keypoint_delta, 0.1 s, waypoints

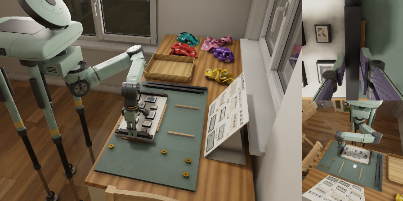R -103 855 918, 0 100 0, -25 0 -97, 21. Base. Camera 922, -1 59 81, 100 2 0

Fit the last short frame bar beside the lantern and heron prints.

R500510499497500491501500510 B500500500
